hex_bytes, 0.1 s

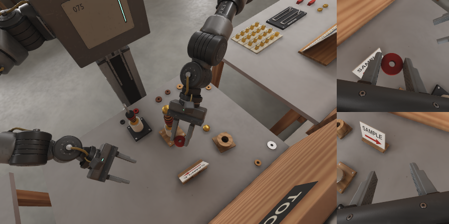R -201 567 112, 69 70 -16, -23 0 -97, 59. L -17 496 193, -29 71 -65, -91 1 41, 38. Base. Camera 756, -9 85 52, 99 11 0

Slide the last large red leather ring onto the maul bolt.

80080080080080080077180796F7B6766810899BE3800800800
